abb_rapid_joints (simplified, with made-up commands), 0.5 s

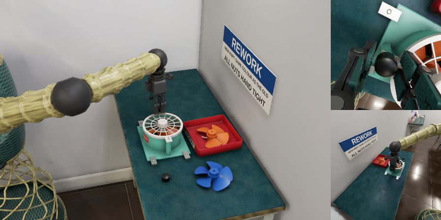R joints 130 44 50 99 -64 -77 -139, 757 -268 109, 0 0 -100, 2 -100 0, 39. Torso joints 462. Camera 319 -1510 1025, 29 76 -58, 93 -36 0
MoveAbsJ [130.4,43.8,50.1,99.2,-63.5,-77.5,-138.9], v10, fine, tool0;
g_MoveTo 39.2;
Set_torso [462.4];

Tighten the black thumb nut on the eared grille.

MoveAbsJ [130.2,43.9,50.3,99.2,-63.6,-77.6,-141.1], v10, fine, tool0;
g_MoveTo 23.2;
